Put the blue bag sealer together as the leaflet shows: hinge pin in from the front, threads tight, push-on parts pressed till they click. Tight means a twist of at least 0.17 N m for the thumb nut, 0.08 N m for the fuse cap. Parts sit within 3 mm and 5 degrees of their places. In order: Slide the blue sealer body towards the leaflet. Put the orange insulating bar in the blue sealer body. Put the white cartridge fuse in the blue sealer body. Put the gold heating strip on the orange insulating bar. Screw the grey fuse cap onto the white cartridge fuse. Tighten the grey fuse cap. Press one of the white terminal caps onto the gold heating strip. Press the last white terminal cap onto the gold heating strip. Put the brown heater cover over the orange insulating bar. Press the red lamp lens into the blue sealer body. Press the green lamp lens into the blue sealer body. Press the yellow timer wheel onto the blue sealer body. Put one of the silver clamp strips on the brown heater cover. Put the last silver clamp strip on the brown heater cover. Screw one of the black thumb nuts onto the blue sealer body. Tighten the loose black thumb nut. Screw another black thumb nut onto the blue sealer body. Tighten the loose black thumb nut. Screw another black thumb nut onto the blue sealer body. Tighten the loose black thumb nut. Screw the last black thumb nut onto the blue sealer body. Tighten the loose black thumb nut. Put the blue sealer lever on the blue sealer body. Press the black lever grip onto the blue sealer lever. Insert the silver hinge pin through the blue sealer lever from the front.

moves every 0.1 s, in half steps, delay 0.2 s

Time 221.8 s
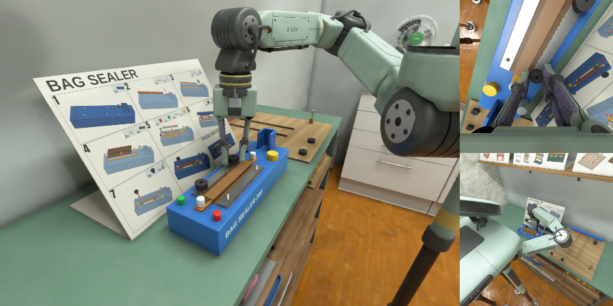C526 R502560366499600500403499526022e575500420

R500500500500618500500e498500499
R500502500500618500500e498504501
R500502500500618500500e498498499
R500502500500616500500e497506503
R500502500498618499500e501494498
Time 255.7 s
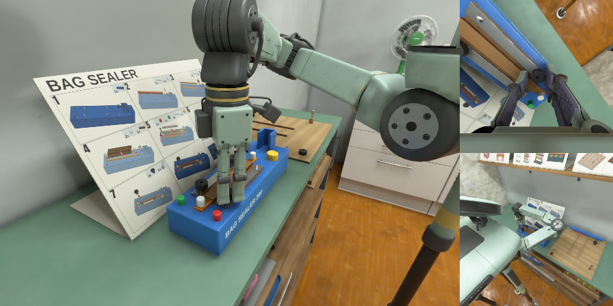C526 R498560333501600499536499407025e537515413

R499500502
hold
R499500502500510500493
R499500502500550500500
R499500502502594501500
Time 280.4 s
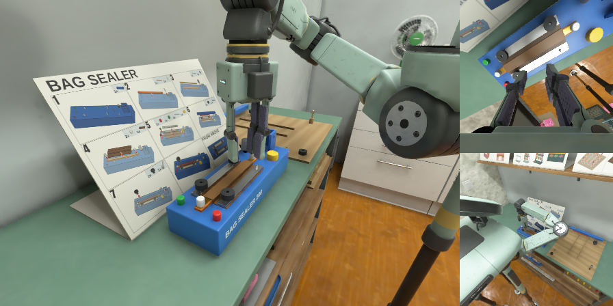C526 R508547347500600500580500560034e561505419

R547500557500416500500e601498503
R545500554500418500500e600500499
R545500554502418499500e600496492
R545500556502416499500e599500488
R545500556500416500500e601498478
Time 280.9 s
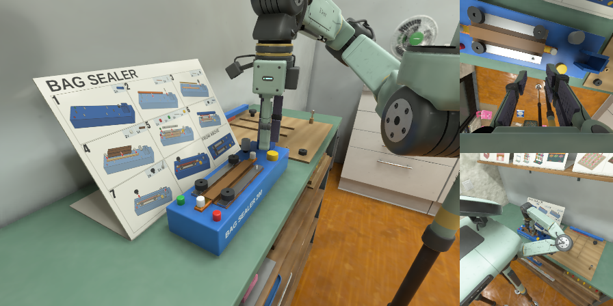C526 R521547361500600500517500598034e588506421

R547500557500416500500e601504474
R547500557500416500500e596504469
R545500554501418498500e589496463
R545500554502418499500e584496459
R545500554502416501500e579500455
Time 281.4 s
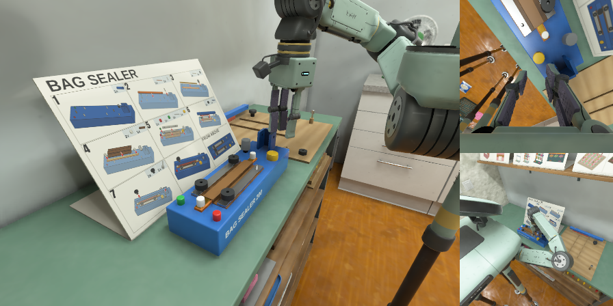C526 R532547376499600500445499583034e614506414

R545500556500416500500e578494449
R545500556500416500500e567498452
R547500557502416499500e561492451
R545502556502416499500e552494454
R543502555501418498500e542498460
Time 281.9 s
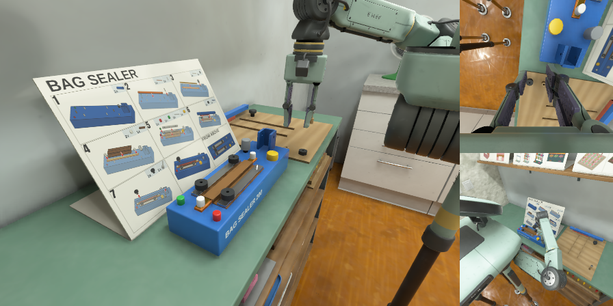C526 R544547391498600499403499523034e634506402

R538518550501426498500e537500465
R525548536502446499500e526516480
R513568520502468499500e516532496
R506574510
R501562502501496498500
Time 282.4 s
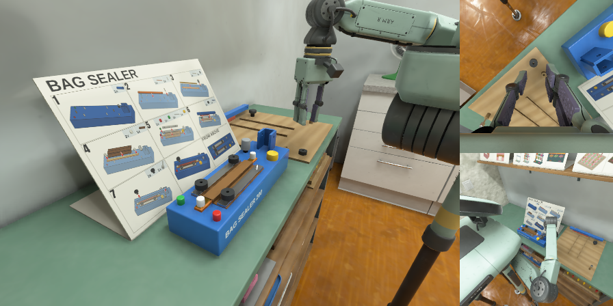C526 R553554403499600500407499463034e642510395

R500548500
R500532500
R500514500
hold
hold
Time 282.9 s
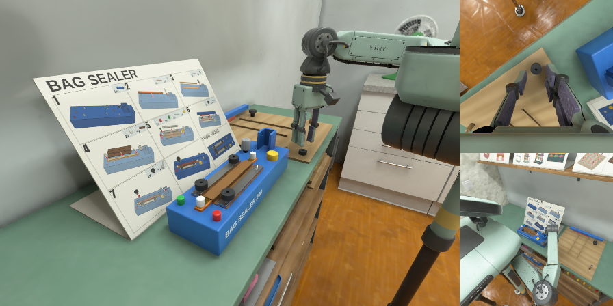C526 R554567404500600499408500460034e643516396

hold
hold
R500504500501508502500
R500510500501516502500
R502520499500524500500
R502528499500526500500
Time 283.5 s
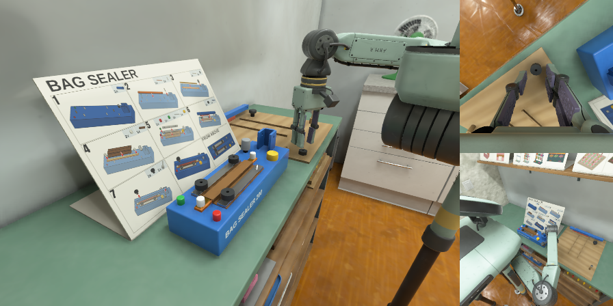C526 R554568404499600500406499465034e644516395

R500530500500518500500
R500526500
R500514500
hold
hold
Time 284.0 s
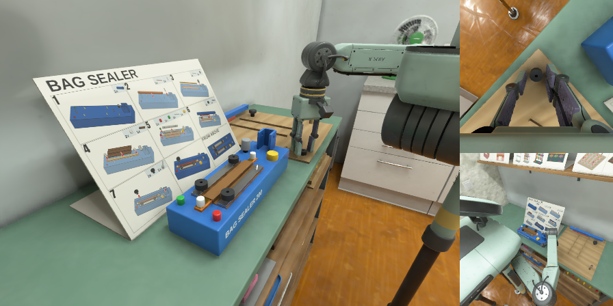C526 R554574404500600500403500477034e644517395

R500500500500500500466
hold
hold
hold
hold
hold
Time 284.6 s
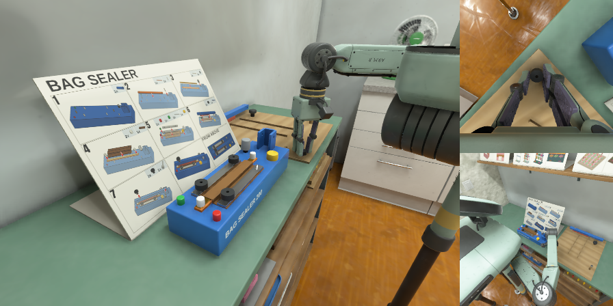C526 R554574404500600500403500477023e644517395

hold
hold
hold
hold
R500486500
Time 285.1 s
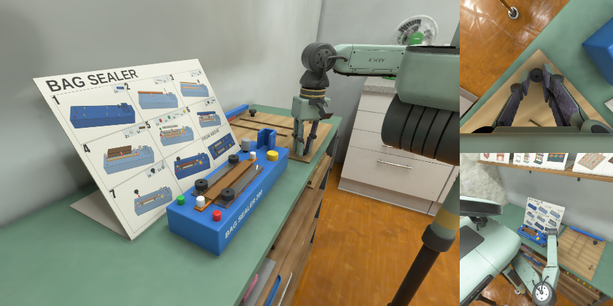C526 R554574404500600500403500477022e644517395

R500468500
R500440500
R501418498500498500500
R495408495500494500500
R489406489500486500500e482456503
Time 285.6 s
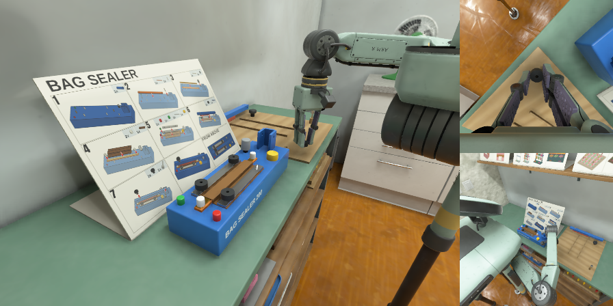C526 R554563404499600501403500477022e644512394

R471422469498462499500e465462521
R454446450498440499500
R442472438501426498500
R440490433500420500500
R440500433498420499500e419504560
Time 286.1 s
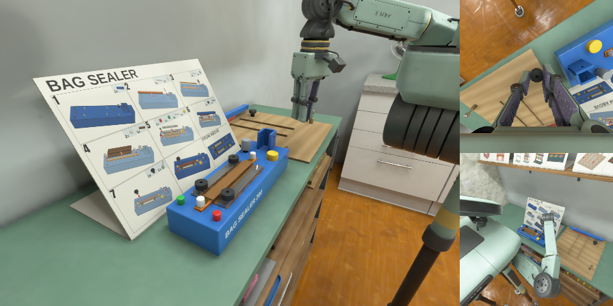C526 R546545394500600501419500442022e634505401

R441500436498422499500e412500554
R442500434498422499500e403502552
R442500434499422502500e398504546
R441500436499422502500e391504540
R441500436500422500500e385502534
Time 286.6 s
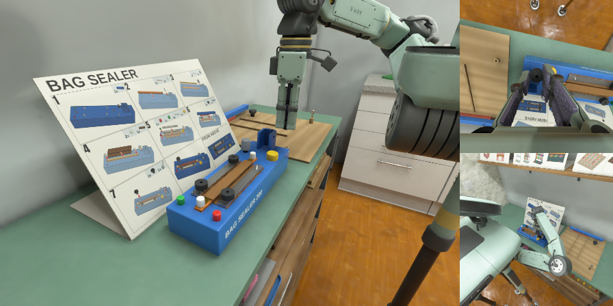C526 R530545377500600500478500402022e609505416

R441502436498424499500e381504525
R442506438498426499500e385506518
R456524450499440502500
R470542465499458502500
R484546481499478502500
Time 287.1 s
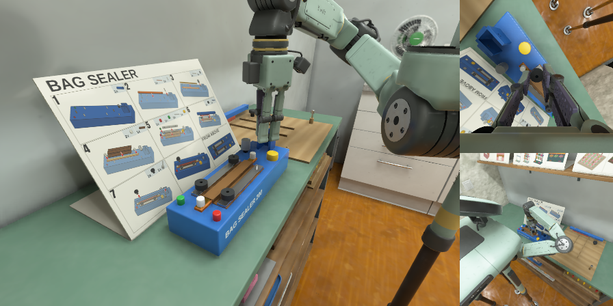C526 R515547361501600500543500410022e579506421

R495536495
R500520500
hold
hold
hold
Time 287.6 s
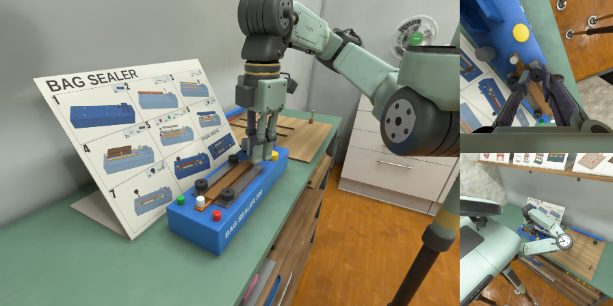C526 R513555358500600500552500414022e575511423

hold
R500508500
R500516500
R500518500
R500514500
R500508500
hold
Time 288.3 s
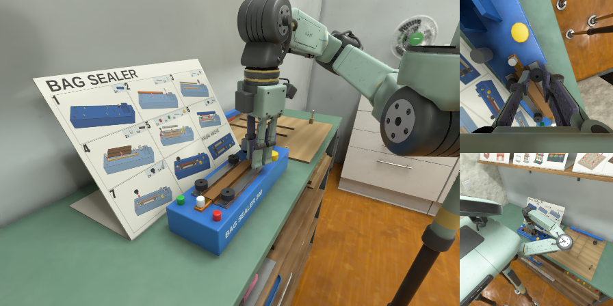C526 R513558358500600500552500414022e575512423

hold
R500506500
R500510500498508499500
R502508501498548499500
R500504500500592500500e524448488
R502504501501616498500
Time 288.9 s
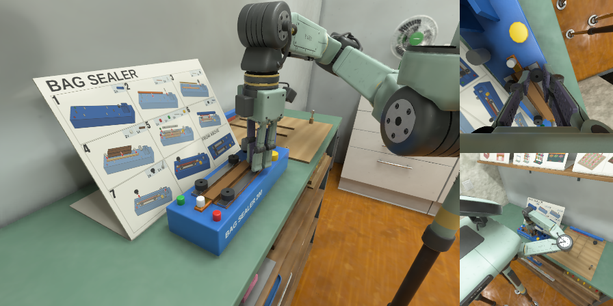C526 R514559358500600499547499412022e576512423

R502504501500622500500
R502504501500622500500e518466488
R502504501500618500500e507482491
R502504501498622499500e505492495
R500504500498622499500e502502501
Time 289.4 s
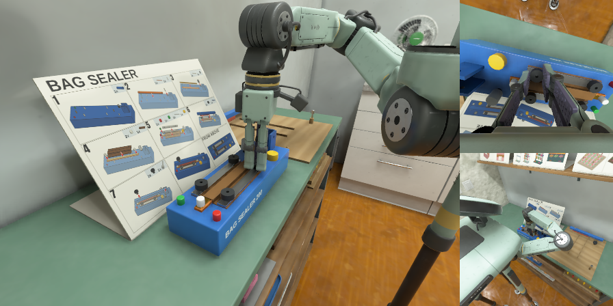C526 R514559358499600500449499414022e581500419

R501504498498620499500e499506502
R501504498500622500500e500500500
R501504498500624500500e498504501
R501504498500622500500e495506503
R501504498500622500500e498500501
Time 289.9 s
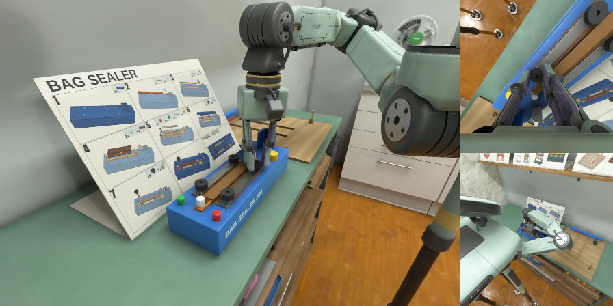C526 R514559358499600500400499506022e581499419

R501504498500620500500e498502501
R499504498500620500500e495508505
R498504499500622500500e497504503
R498504499500620500500e498498499
R498506499500622500500e499504504
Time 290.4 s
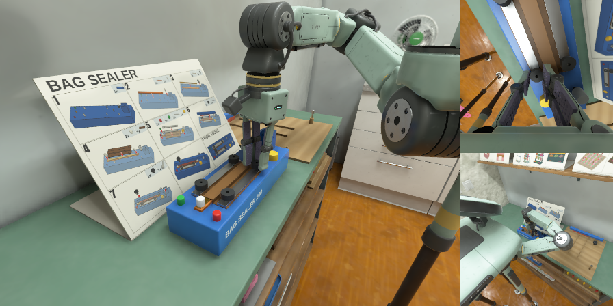C526 R514560358500600501459499591022e580500419

R498506499500622500500e500496500
R498506499500622500500e500496500
R498506499500622500500e498504501
R498506499500620500500e498504501
R498506501500620500500e499502502
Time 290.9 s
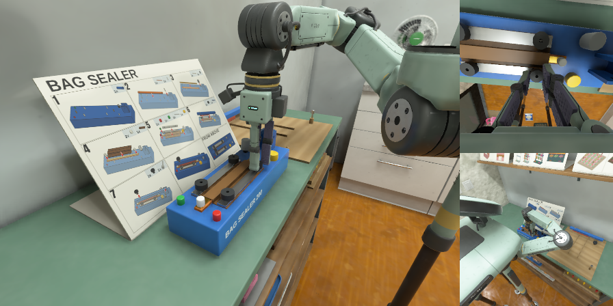C526 R514560358500600501562499578022e580499419

R499506502500622500500e497508503
R499506502500622500500e505492497
R499506502500612500500
R500506500500574500500
R500506500500530500510
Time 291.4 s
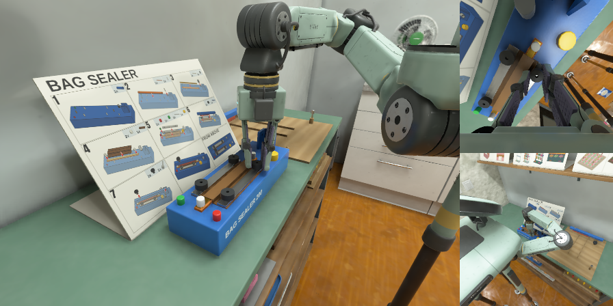C526 R514560358501600500598499483022e581496418

R500506500500506500509
hold
hold
R500498500500492500500
R500498500500452500500e488532513
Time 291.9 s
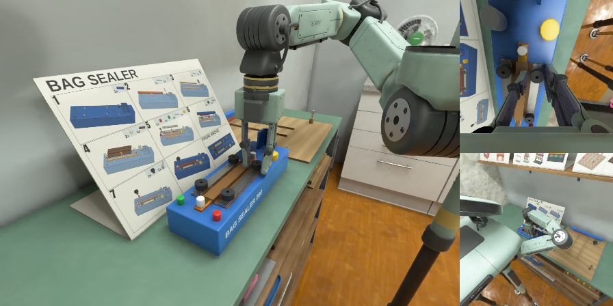C526 R514560358500600500592499461031e582494417

R500500500500408500500
R500500500500384500500
R500500500500380500500e472564519
R501500498500382500500
R501500498500378500500
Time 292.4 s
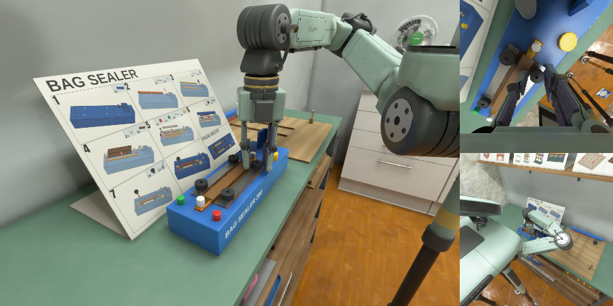C526 R514560358500600500597500525031e577507422

R502500499502378501500e488526505
R500500500502378501500e501502502
R500500500500380500500e504498501
R500500500500380500500e504496499
R502500501500380500500e504498499
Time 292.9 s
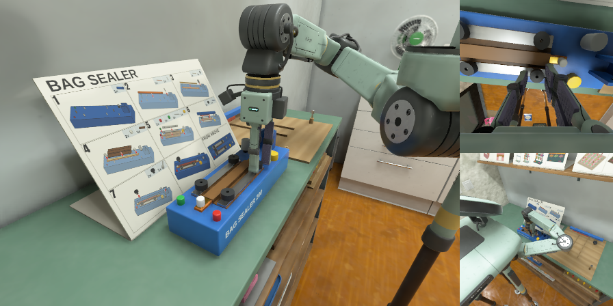C526 R514560358500600501522499598031e574514423

R502500501500382500500e502504501
R499500502500382500500e504502501
R499500502500378500500e499510502
R501500502500382500500e504504501
R500500500500382500500e504494499
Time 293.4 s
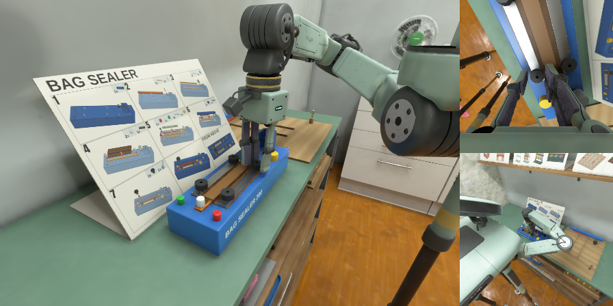C526 R514560358499600500423499564031e575514423

R500500500500378500500e500500500
R499498502500380500500e500502500
R499500502500382500500e499506502
R500500500500380500500e498500499
R498500499500378500500e501490498
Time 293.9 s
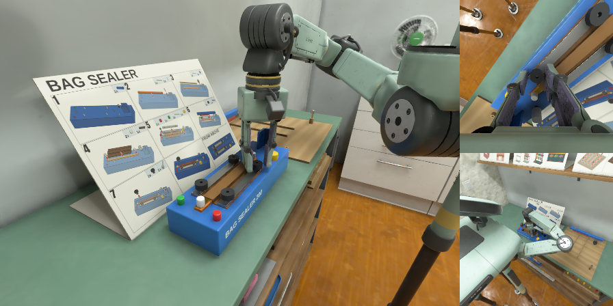C526 R514560358500600499407499462031e575515423

R498498501500380500500e498498499
R498498499500380500500e496496499
R498500499500386500485e491510502
R500500500500428500500
hold
